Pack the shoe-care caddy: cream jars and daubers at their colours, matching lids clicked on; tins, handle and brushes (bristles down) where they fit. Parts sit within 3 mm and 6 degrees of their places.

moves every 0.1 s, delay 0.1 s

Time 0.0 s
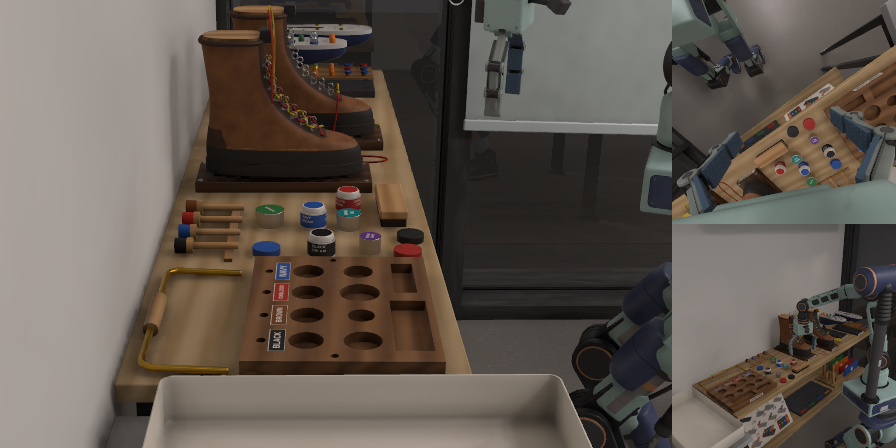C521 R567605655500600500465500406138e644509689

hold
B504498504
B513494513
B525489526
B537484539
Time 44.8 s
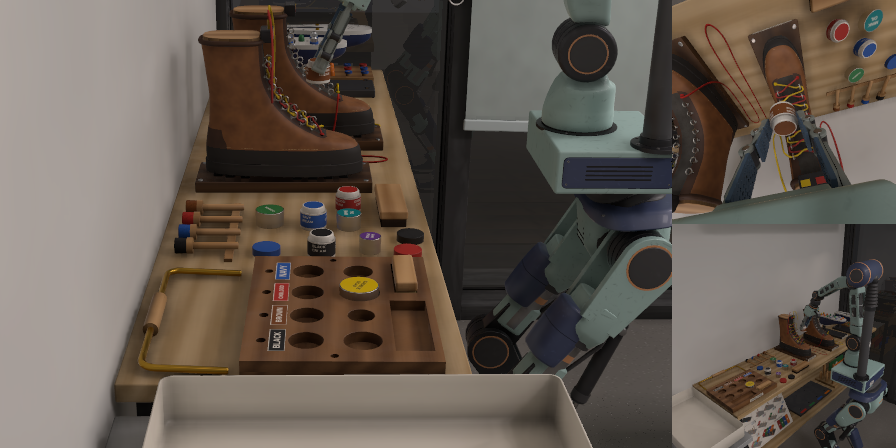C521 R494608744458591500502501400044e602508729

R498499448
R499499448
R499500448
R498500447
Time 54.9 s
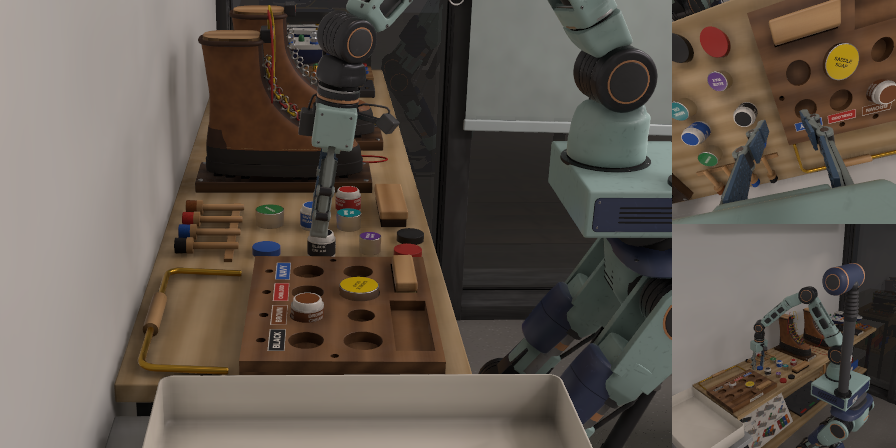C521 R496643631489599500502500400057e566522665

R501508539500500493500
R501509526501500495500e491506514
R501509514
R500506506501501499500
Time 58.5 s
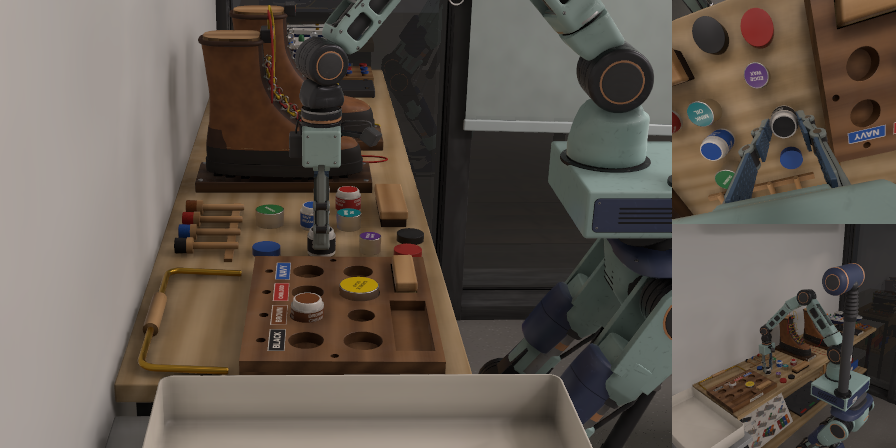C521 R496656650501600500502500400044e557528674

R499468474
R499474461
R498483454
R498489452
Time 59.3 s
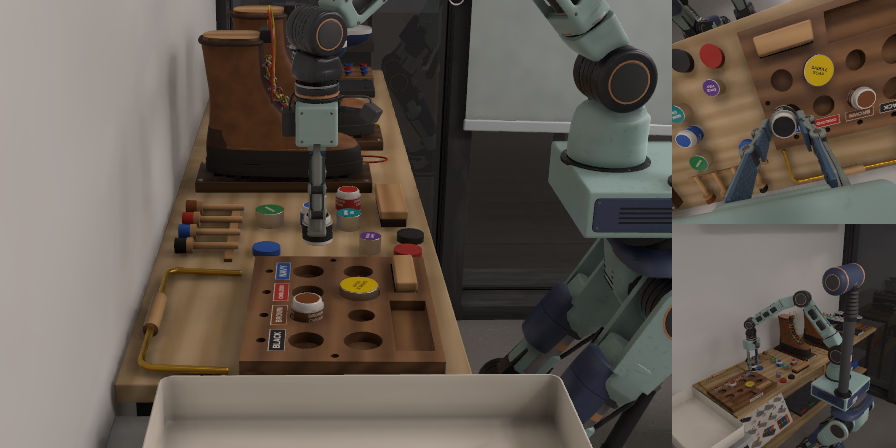C521 R494640617501600501502501400044e559529660

R498500451
R498500450
R498501450
R498503450
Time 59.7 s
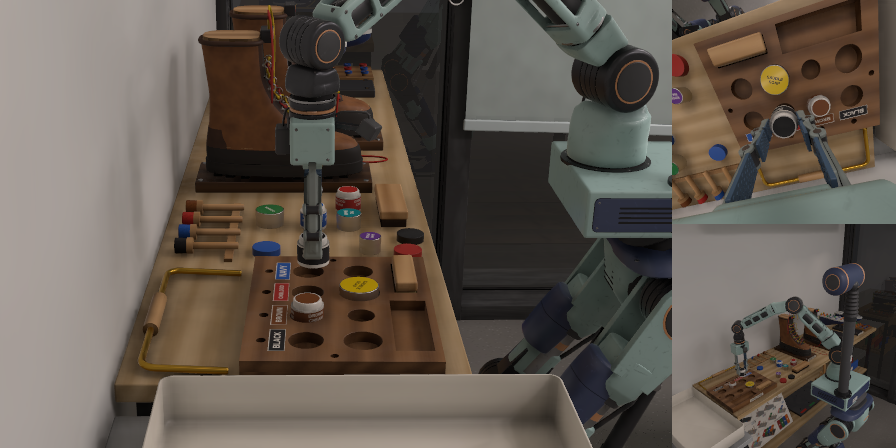C521 R493640596501600501502501400044e555537648

R498505450
R498507452
R498510454
R498513461
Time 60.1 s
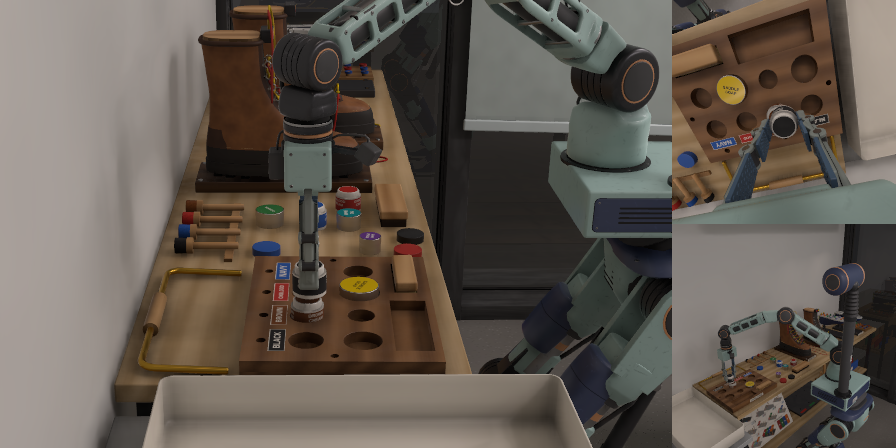C521 R493642574501600501502501400044e552550633

R498514475
R498514488
R499511496
R500506499
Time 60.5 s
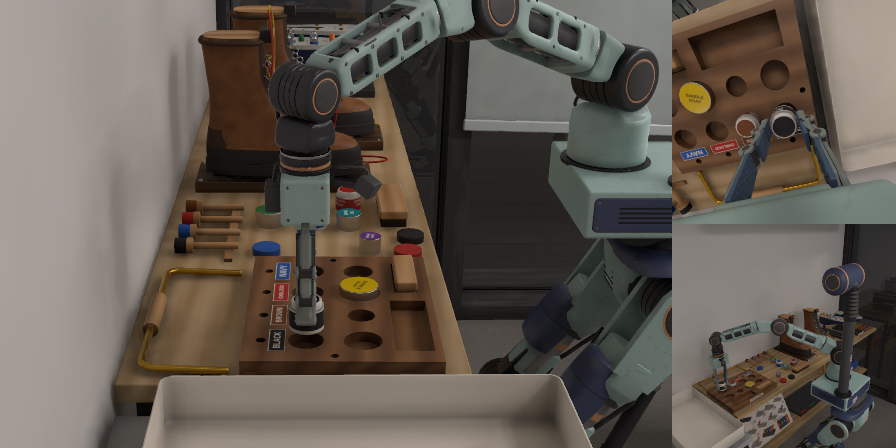C521 R492648562501600501502501400044e551562624

R500503500
hold
hold
hold
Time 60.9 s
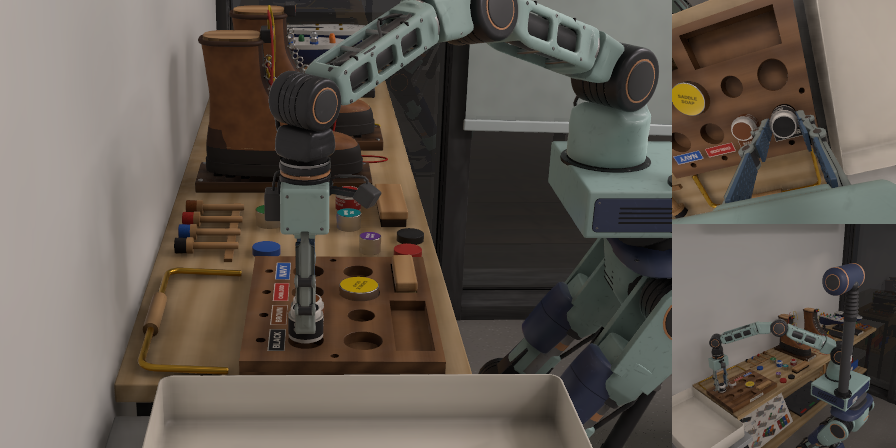C521 R492650561500600500502500400044e550563624

hold
R500501500
R500503499
R500504499
R500504500
R500504500
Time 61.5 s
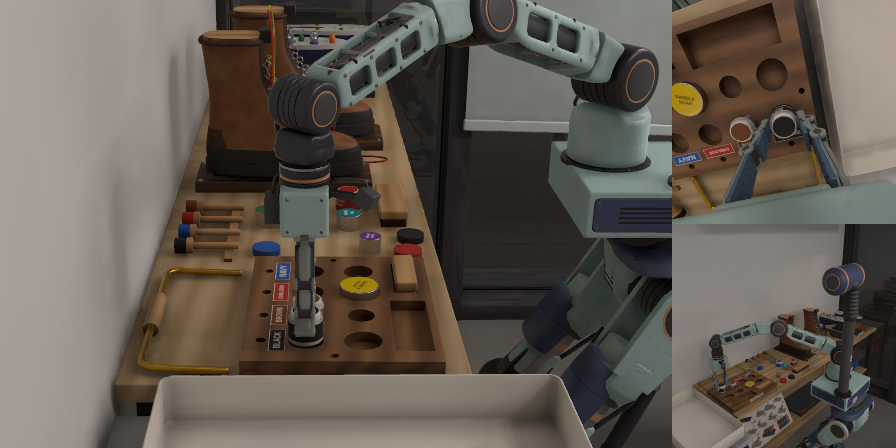C521 R492651561500600500502500400044e550564624

R500505500
R500504500
R500504500
R500504500
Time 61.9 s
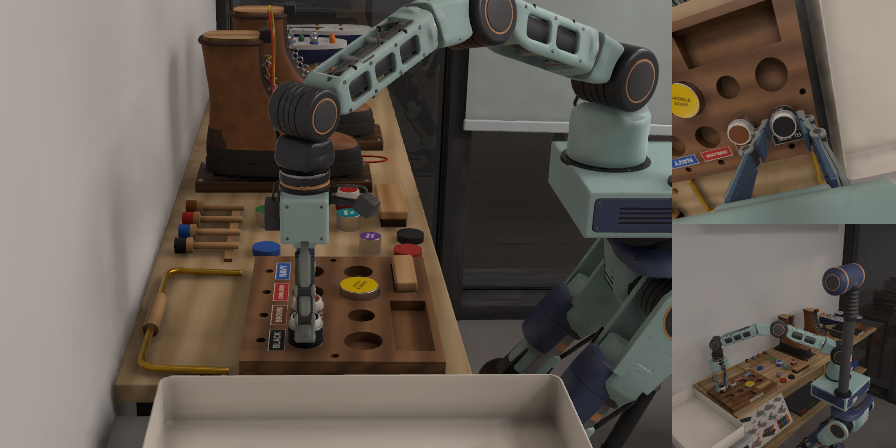C521 R492653561500600500502500400044e550564624

R500505500
R500504500
R500503500
R500502500
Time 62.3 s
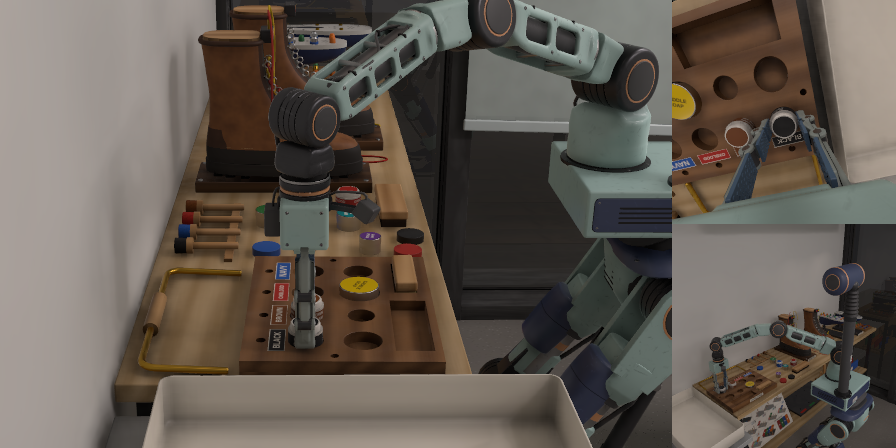C521 R492655561500600500502500400044e550565624

hold
hold
R501501500500500500511
hold
hold
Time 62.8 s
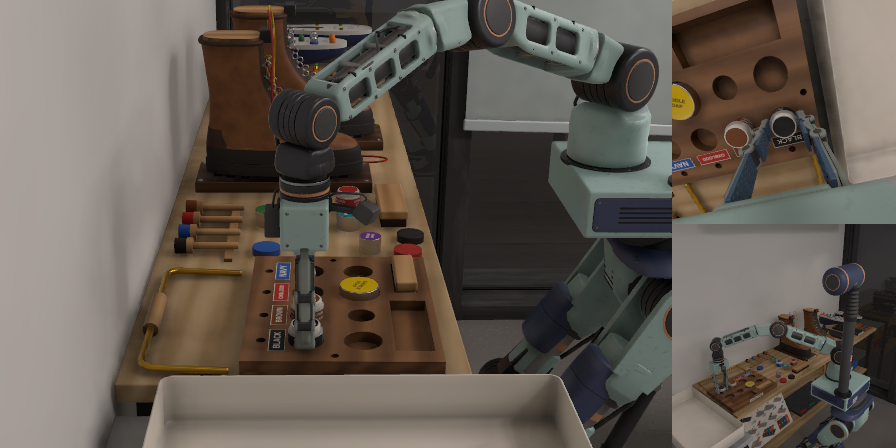C521 R492656561500600500502500400044e550565624

hold
R499497500
R500493500
R501485502
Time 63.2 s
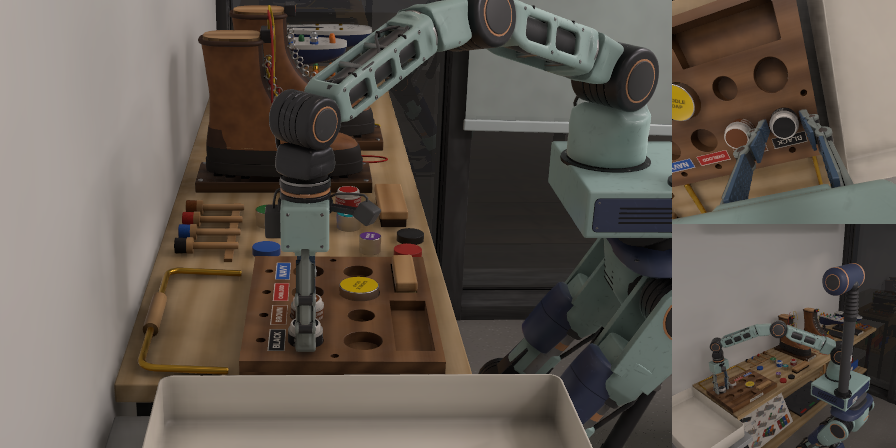C521 R492656561500600500502500400055e550565624

R503476506
R506474517e503471518
R512482531
R516490540500500500494
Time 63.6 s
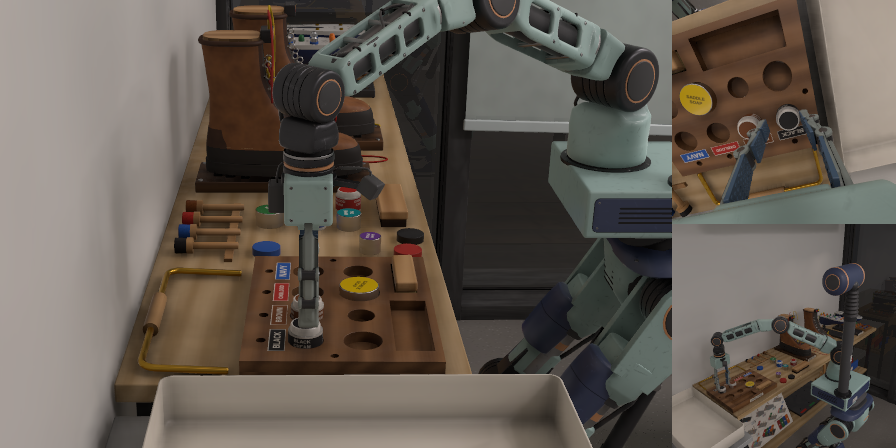C521 R493647564500600500502500400055e551557628

R518496543
R517500541
R516501537
R513502529
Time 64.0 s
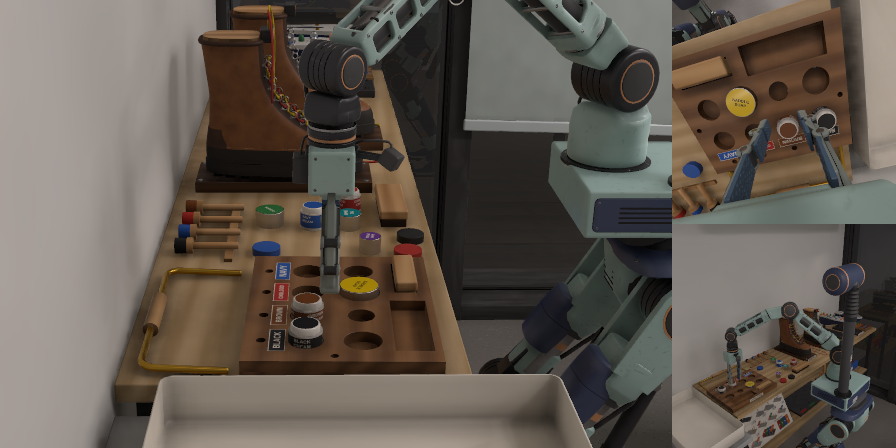C521 R501644582499600499502499400049e556539641

R508503519
R504503510
R502502504
hold
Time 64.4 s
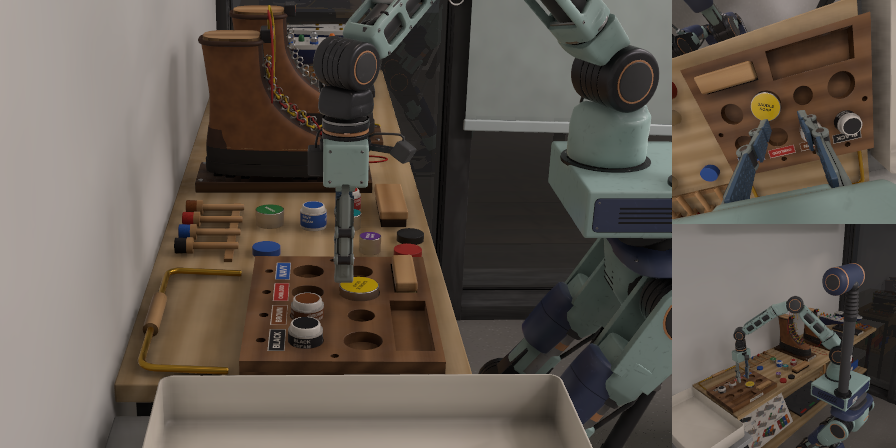C521 R505645592500600500502500400049e559533647

hold
hold
B500498500
B500493500
B500486500
